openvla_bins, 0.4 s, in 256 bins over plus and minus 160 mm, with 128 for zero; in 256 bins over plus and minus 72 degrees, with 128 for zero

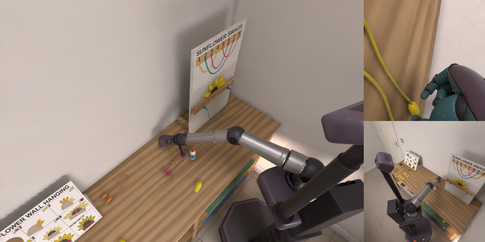R -125 143 1501, -19 -5 98, -96 24 -17, 16, tips 15 25 124, 16 69 125, 7 43 74, -10 41 66, -22 39 59. Base. Camera 2096, -1 -62 -79

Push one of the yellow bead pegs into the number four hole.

128 132 135 128 128 128 41 128 128 128 128 128 128 128 128 128 128 128 128 128 128 128 128 128 128
